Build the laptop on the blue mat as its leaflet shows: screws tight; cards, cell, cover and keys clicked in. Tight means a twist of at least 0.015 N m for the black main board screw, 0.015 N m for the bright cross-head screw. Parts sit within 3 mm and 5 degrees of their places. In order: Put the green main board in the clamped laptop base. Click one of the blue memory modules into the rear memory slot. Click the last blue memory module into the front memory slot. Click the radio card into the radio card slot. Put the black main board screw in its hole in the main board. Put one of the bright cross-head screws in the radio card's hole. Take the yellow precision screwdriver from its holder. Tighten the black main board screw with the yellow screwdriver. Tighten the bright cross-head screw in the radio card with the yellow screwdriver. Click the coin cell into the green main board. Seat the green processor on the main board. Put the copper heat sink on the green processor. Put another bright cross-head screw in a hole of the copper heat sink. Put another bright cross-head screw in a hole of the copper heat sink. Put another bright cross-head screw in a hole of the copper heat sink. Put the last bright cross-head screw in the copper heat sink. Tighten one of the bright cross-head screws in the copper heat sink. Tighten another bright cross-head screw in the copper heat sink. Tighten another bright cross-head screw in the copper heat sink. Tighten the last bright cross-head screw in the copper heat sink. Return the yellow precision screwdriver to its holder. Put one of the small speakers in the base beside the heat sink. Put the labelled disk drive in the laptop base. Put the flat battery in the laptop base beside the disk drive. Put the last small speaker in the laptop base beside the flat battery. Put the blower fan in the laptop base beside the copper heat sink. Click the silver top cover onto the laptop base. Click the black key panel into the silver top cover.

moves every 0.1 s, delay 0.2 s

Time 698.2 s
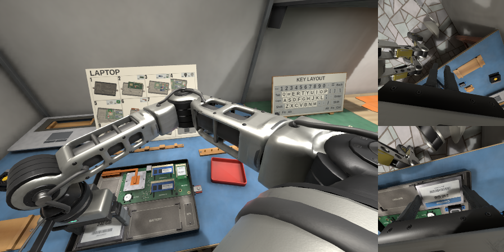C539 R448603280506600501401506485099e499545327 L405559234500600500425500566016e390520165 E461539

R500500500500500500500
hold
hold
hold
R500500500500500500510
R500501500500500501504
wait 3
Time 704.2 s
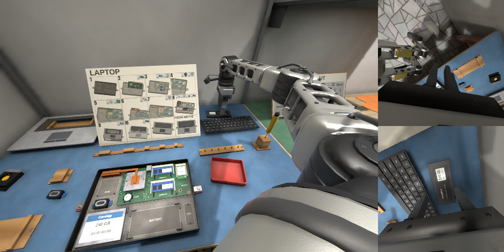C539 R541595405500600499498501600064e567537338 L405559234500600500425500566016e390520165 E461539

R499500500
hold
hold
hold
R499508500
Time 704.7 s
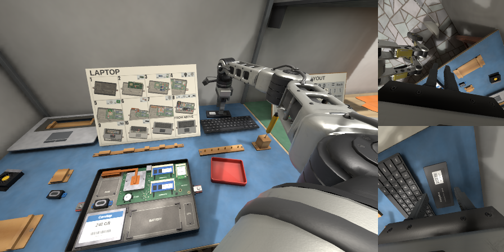C539 R540597406500600500499500600064e565537339 L405559234500600500425500566016e390520165 E461539

R498517500
R499518500
R500513500
R500507499
R499503500
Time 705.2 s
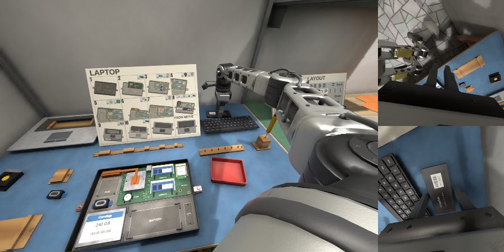C539 R540603406500600500499500600064e564539339 L405559234500600500425500566016e390520165 E461539

hold
R500500500
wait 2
R500500500500500500460
R500500500500500500460
R500500500500500500460
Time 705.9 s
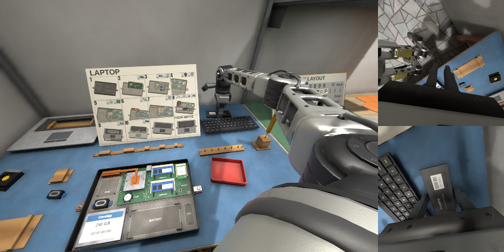C539 R540604406500600500499500600064e564540339 L405559234500600500425500566016e390520165 E461539

R500500500500500500490
R500493500500499500490
R500481499500498500490
R503474489500491501500
R509476472500479500500
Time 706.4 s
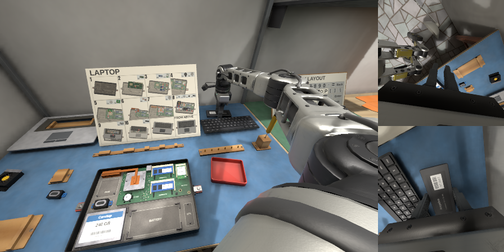C539 R540602406500600500498500600055e564540339 L405559234500600500425500566016e390520165 E461539

R513484460500470500500
R514493453499467500500
R510499450499466500500
R502501451499466500500
R491500453499466500500
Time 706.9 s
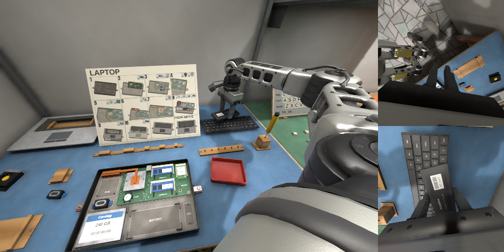C539 R545594391500600501460499592055e583535330 L405559234500600500425500566016e390520165 E461539

R481500454499466500500
R474500455499466500500
R470500457499466500500
R468500457499465500500
R468500457499465500500
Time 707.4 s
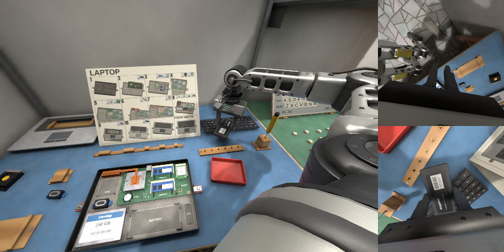C539 R537594363500600501410500544055e595533320 L405559234500600500425500566016e390520165 E461539

R468500457499466500500
R468500457499467500500
R468499457500467500500e483503515
R469499458500466500500e478503517
R469500458499466500500e474505519
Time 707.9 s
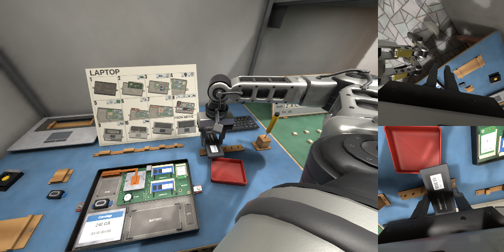C539 R520594340500600500402500481055e591535324 L405559234500600500425500566016e390520165 E461539

R469500458499467500500e466504521
R468499458500467500500e461506522
R468499458500467500500e454509521
R469500457499467500500e450507519
R469500457499466500500
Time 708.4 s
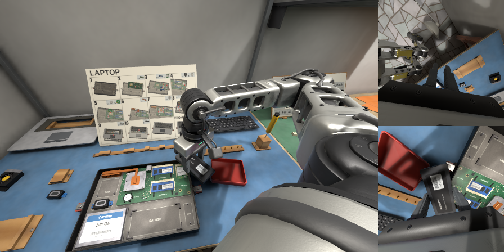C539 R503594317501600501432501426055e574537335 L405559234500600500425500566016e390520165 E461539

R468499458500466501500
R469499458500467500500
R471500461499470500500
R474500465499473500500
R481503474500480501500
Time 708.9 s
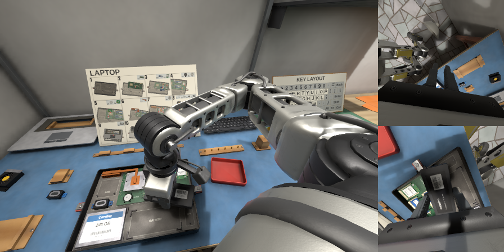C539 R486594294501600501489501401055e543541342 L405559234500600500425500566016e390520165 E461539

R489508486500489501500
R496509495499495500500
R499504499
hold
hold
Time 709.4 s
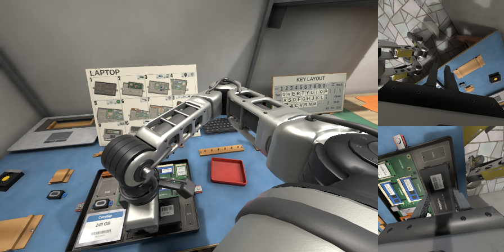C539 R479597285500600500515500401055e525544340 L405559234500600500425500566016e390520165 E461539

R500506500
R499511500
R500512499
R500509498
R500508498
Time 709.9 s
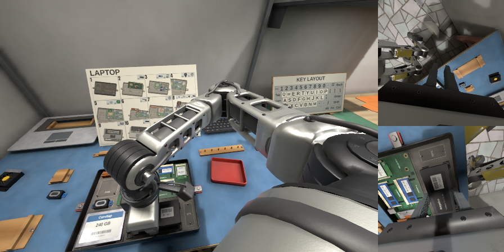C539 R478600285500600500515500401055e525546339 L405559234500600500425500566016e390520165 E461539

R500506500
R500503500
hold
hold
hold
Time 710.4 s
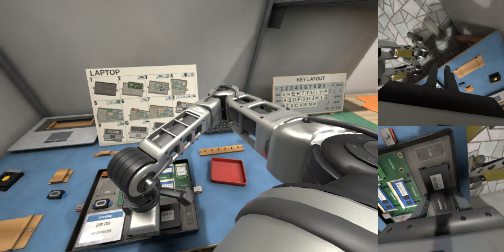C539 R478603284500600500515500401055e525548339 L405559234500600500425500566016e390520165 E461539

R500500501500500500510
R500500501500500500504
R500500501
hold
hold
hold
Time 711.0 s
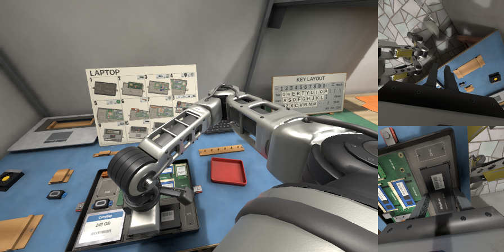C539 R478604285500600500515500401059e526548339 L405559234500600500425500566016e390520165 E461539

R500494500
R500483500
R500477500
R500480500
R500487500
R500494500
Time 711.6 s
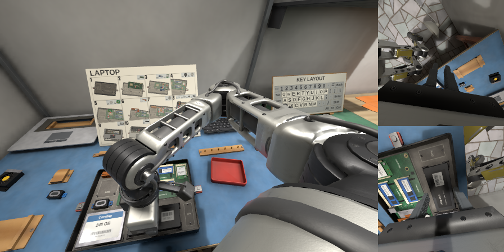C539 R478598285500600500515500401059e525545340 L405559234500600500425500566016e390520165 E461539

hold
hold
hold
B500500494
B501500483
B502500470
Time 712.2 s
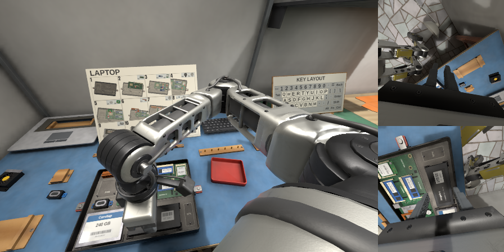C539 R478594285500600500515500401059e525543340 L405559234500600500425500566016e390520165 E461539

R501500500 L500500501 B502500458
R501500500 B502500448
B503500439
L500500501 B504500432
B504500427
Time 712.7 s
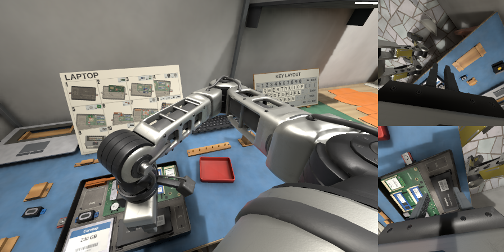C539 R478594284500600500515500401059e527543339 L405559234500600500425500566016e388520168 E461539

L500500500500501500500 B504499425
B504499424
B503500424
B503500427
B503500433
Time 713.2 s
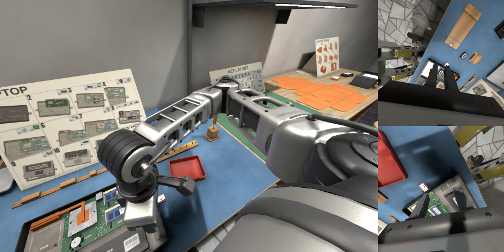C539 R478594285500600500515500401059e525543340 L405559234500600500426500567016e390520165 E461539

B503500441
B503500450
B502500460
B502500471
B501500483
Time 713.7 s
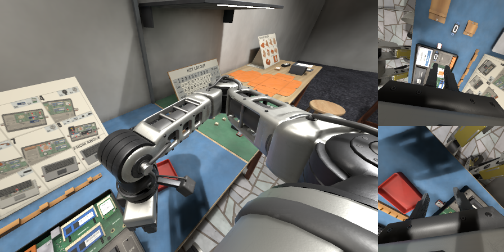C539 R478594284500600500515500401059e527543340 L405559234500600500426500567016e389520167 E461539

R499500500 L500500499500499500500
hold
hold
hold
hold
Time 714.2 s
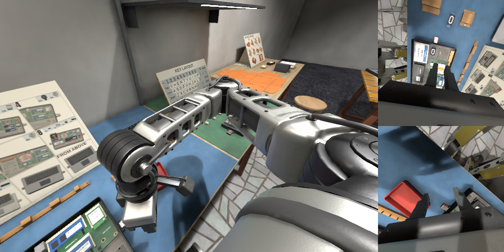C539 R478594285500600500515500401059e525543340 L405559234500600500425500566016e390520165 E461539

E511500
E535500
E567500
E599500
E625500
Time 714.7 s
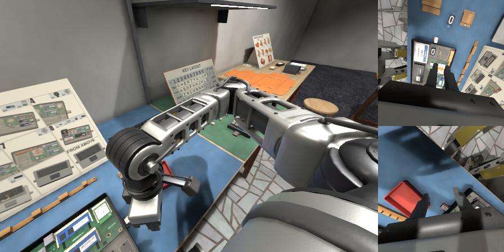C539 R482594286500600500507500400059e533543337 L405559242500600500431500572016e385520174 E466539

E643500
E650500
E646500
E630500
E605500
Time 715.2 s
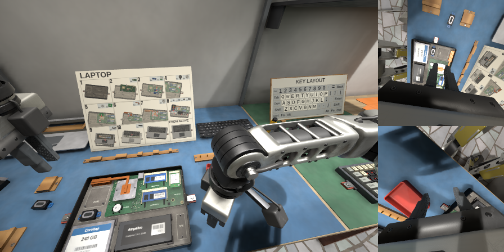C539 R518594286500600500448500415059e589543299 L429559295500600500485500599016e373520252 E501539

E572500
hold
hold
hold
hold
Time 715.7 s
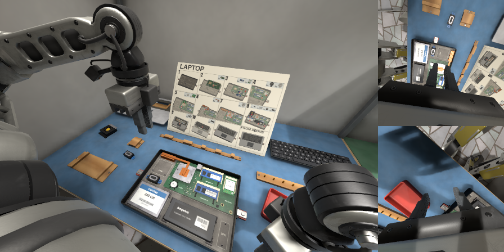C539 R544594269500600500411500454059e611543243 L473559322500600500539500592016e403520315 E532539

hold
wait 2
R502494499500506500500 L496505502500507500536
R504489498500514500500 L491511505500515500500
R507489497500523500500 L486517507500522500500
R509492496500530500500 L484520509500527500500
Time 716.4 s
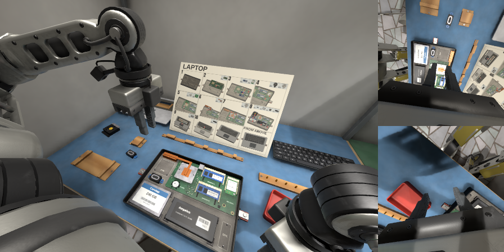C539 R545592268500600500408500461059e611542241 L472561323500600500546500589037e403521315 E533539

R510493495500533500500 L482522510500530500500
R510494495500533500500 L482522510500531500500
R510494495500533500500 L482522510500531500500
R510494495500533500500 L482522510501531500500
R509494495500533500500 L482522511501531500500
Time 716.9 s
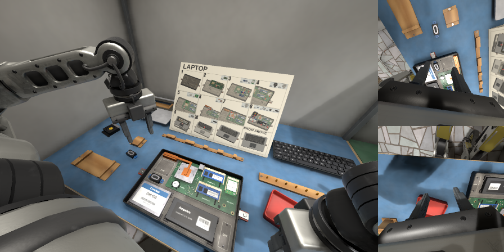C539 R550588266500600500401500517059e615541236 L463572328500600499585500553052e396530309 E533539

R509494495500534500500 L482522511501531500500
R510494496499534500500 L481522510500531501500e493513486
R510494496499533500500 L482522510500531500500
R510493495500533500500 L482522510501531500500
R510493495500533500500e504492487 L482522509501530500500
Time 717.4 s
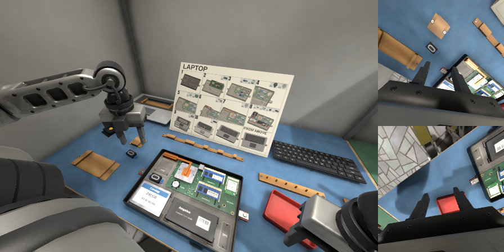C539 R555585263500600500431500572059e618539229 L453584334500600499600500498052e391537301 E533539

R510494495500533500500 L485519508500527500500e495505490
R510495495500533500500 L488517507500522500500e497506493
R510494495500534500500 L492515505501513500500
R510493495500534500500 L496513503501506500500
R510494495499533500500 L499508500
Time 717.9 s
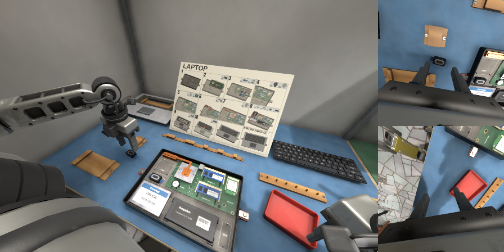C539 R561581261500600500486500599059e620536222 L445595338500600500588500452052e388541295 E533539

R510494495499533500500
R510494496500533500500
R510494496500533499500e502492488 L500500500
R510494495500534499500
R509494495500534500500
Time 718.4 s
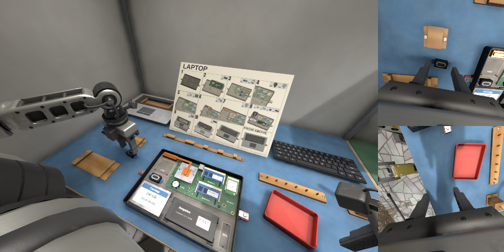C539 R566578258500600500548500588059e622534214 L445598339500600500586500449052e388541294 E533539

R509494495500533500500
R510493495500533500500
R510493495500533500500
R510494495500533500500
R510494495500533500500
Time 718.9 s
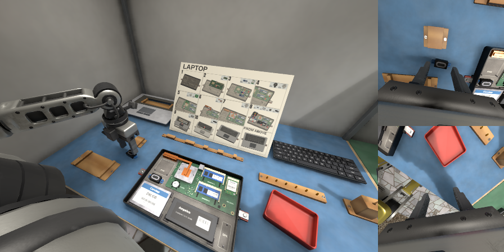C539 R571574255500600500591500542059e623532207 L445598339500600500586500449052e388541294 E533539

R510494495500533500500
R510494496500534500500e499494487
R510494496500534500500e499494487
R510493495500533500500e498495488
R510494495499533500500
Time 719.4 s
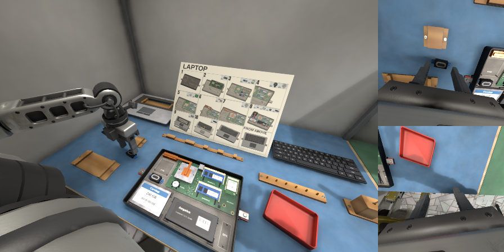C539 R577571253500600500598500480059e623529199 L445598339500600500586500449052e388541294 E533539

R510494495499533500500
R510494495500533500500
R510494495500533500500
R509494495500533500500
R509494496500534500500
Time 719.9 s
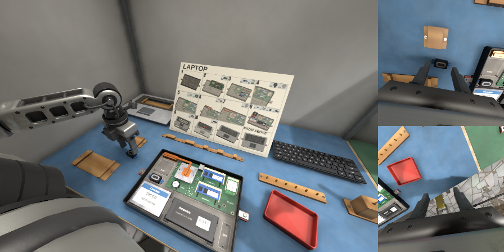C539 R582568250500600500568500427059e622528192 L445598339500600500586500449052e388541294 E533539

R510493495500534500500
R511493495500533500500
R510494495500533500500
R509494495499533500500
R510494495499533500500
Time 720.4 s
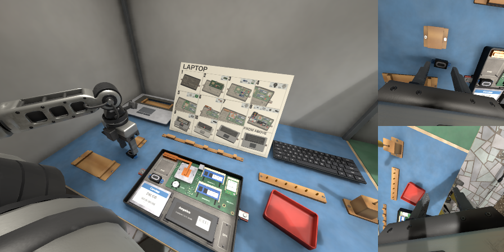C539 R587564248500600500517500402059e621528186 L445598339500600500586500449052e388541294 E533539

R510494496500533500500
R510494496500533500500
R509494496500530500500
R507495496500524499500
R504498498500514499500
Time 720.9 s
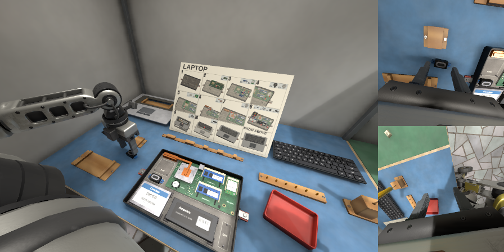C539 R593561245499600500451500413059e620528182 L445598339500600500586500449052e388541294 E533539

hold
R500500500
hold
R500500500500500500500
R501499499500504500500
R502499499500507501500
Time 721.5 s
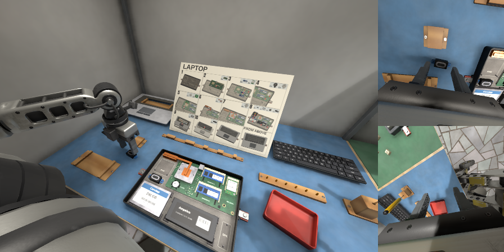C539 R594560244500600500436500423059e619528180 L445598339500600500586500449052e388541294 E533539

R502499499500505500500
hold
hold
L500507500
L500513500
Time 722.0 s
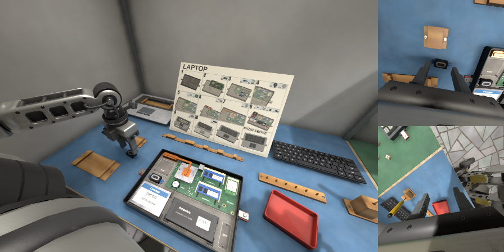C539 R595559244500600500431500427059e619528180 L445598339500600500586500449052e388541294 E533539

L500513499
L500510499
L500505500
hold
hold
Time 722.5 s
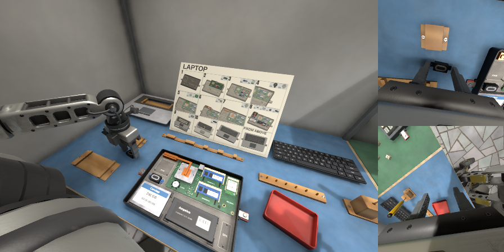C539 R595559244500600500431500427059e619528180 L445603338500600500586500449052e388541295 E533539

L500500500500500500460
L500500500500500500460
L500500500500500500462
hold
L500498500
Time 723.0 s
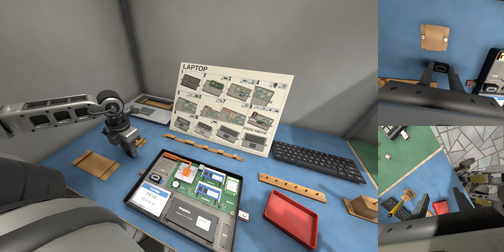C539 R595559244500600500431500427059e619528180 L445603339500600500586500449035e388541295 E533539

L500488499500501500500
L504477498500503500500
L518476490500510500500
L533482482499517501500
L542491477499520501500
L545497475500521500500
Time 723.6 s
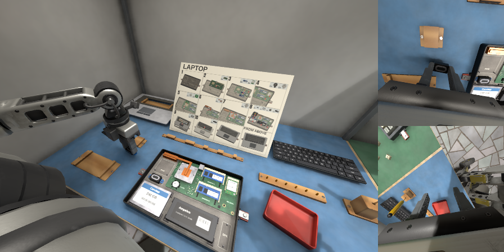C539 R595559244500600500431500427059e619528180 L448596337500600500582500443035e388540296 E533539

L546500474500522499500
L547500474500522499500
L547500474499521499500
L547500473499521499500e550477539
L545501470500522499500e555478535
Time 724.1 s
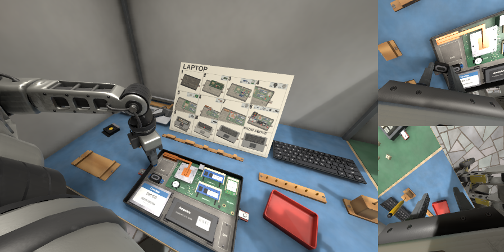C539 R595559244500600500431500427059e619528180 L469593325499600500557501418035e401529315 E533539

L542500467500522499500e557482529
Re499497499 L539500464499521500500e561486524
L538500462499521500500e565489519
L537500460500521499500e568492512
L536501460500522499500e567494506
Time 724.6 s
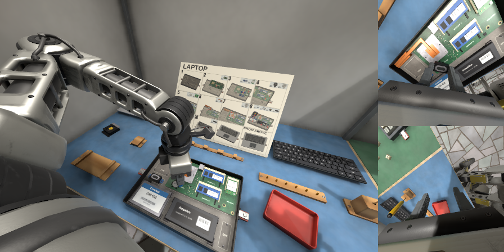C539 R595559244500600500431500427059e619527180 L495593306499600500516500401035e432518333 E533539

L536501460499522499500e567496499
L536500461499521499500
L531500465499518500500
L526501471500515500500
L517506482500510499500
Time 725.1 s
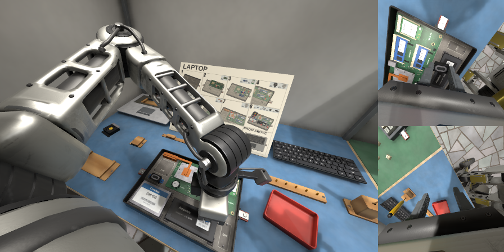C539 R595559244500600500431500427059e619527179 L515594285499600500476500403035e468515335 E533539

L508510492
L502508498499501499500
hold
hold
hold
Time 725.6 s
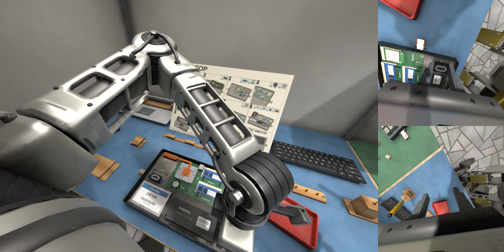C539 R595559244500600500431500427059e619527179 L522596276500600500461500408035e482518331 E533539

L501507500
L501514500
L500515500
L500511500
hold
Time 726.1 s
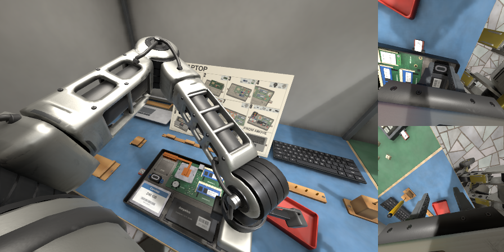C539 R595559244500600500431500427059e619527179 L523600276500600500461500408035e483520331 E533539

L500502500
hold
hold
L500500500500500501510
L500500500500500501508
hold
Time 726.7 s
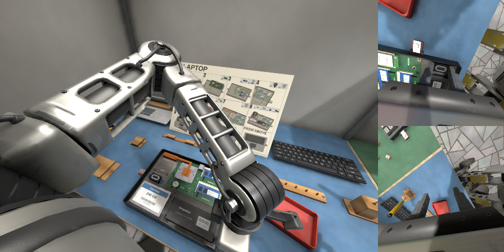C539 R595559244500600500431500427059e619527179 L523603276500600500461500408035e484522331 E533539

hold
L500495500
L500485500
L500480500
L500482500
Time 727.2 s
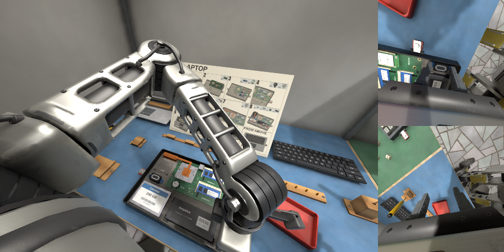C539 R595559244500600500431500427059e619527179 L523602276499600500461500408043e484522331 E533539

L500488500
hold
hold
L500500500
hold
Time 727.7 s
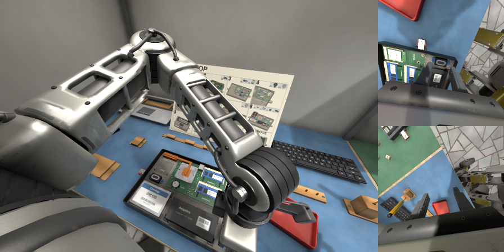C539 R595559244500600500431500427059e619527179 L523594276499600500461500408043e482517331 E533539

L495500506500498500527e493496501
L487501515500495500500
L477501526500491500500
L469500535500488500500
L464500539500487500500
L463501541500486500500
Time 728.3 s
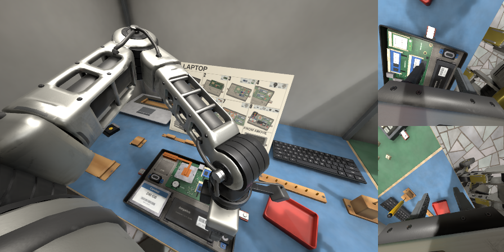C539 R595559244500600500431500427059e619527179 L515594284499600500470500405070e473516334 E533539

L463501541501485500500e431503495
L463501541501485500500e432504488
L463501541500486500500e436509481
L463501542500486501500
L463501542501486501500
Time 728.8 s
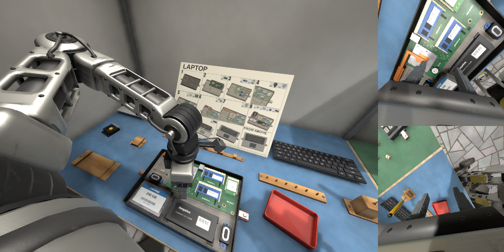C539 R595559244500600500431500427059e619527179 L495595306500600500497500400070e435518334 E533539

L463501542501486501500
L462501541501485501500
L460500540500485500500
L458499538500485500500
L456499536501486501500
